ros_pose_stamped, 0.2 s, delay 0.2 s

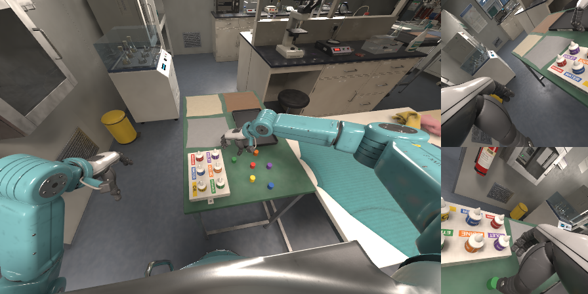R 525 -118 916, -1 0 -100, 69 73 0, 56, tips 15 12 124, 21 82 126, 4 82 125. L 379 254 1020, 0 0 -100, -100 0 0, 96, tips 15 12 123, 21 -106 124, 4 -106 125. Base. Head -8 50. Camera 123 -11 1426, 64 -9 -77, -14 -99 0
right_pose: {position: {x: 0.5247, y: -0.1181, z: 0.9165}, orientation: {x: -0.370, y: -0.929, z: 0.000, w: 0.003}}
right_gripper: {position: 0.0556}
right_thumb: {thumb_x: 0.0149, thumb_y: 0.0116, thumb_z: 0.1242}
right_index: {index_x: 0.0212, index_y: 0.0820, index_z: 0.1256}
right_middle: {middle_x: 0.0037, middle_y: 0.0825, middle_z: 0.1253}
left_pose: {position: {x: 0.3787, y: 0.2541, z: 1.0199}, orientation: {x: 0.707, y: -0.707, z: 0.000, w: 0.000}}
left_gripper: {position: 0.0960}
left_thumb: {thumb_x: 0.0151, thumb_y: 0.0120, thumb_z: 0.1231}
left_index: {index_x: 0.0212, index_y: -0.1057, index_z: 0.1242}
left_middle: {middle_x: 0.0041, middle_y: -0.1062, middle_z: 0.1253}
base: {forward: 0.0000, left: 0.0000, turn_left: 0.000}
head: {pan: -0.139, tilt: 0.872}

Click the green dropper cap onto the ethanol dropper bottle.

right_pose: {position: {x: 0.5343, y: -0.1359, z: 0.8624}, orientation: {x: -0.370, y: -0.929, z: 0.000, w: 0.003}}
right_thumb: {thumb_x: 0.0149, thumb_y: 0.0117, thumb_z: 0.1242}
right_index: {index_x: 0.0211, index_y: 0.0822, index_z: 0.1256}
right_middle: {middle_x: 0.0038, middle_y: 0.0825, middle_z: 0.1253}
head: {pan: -0.141, tilt: 0.872}
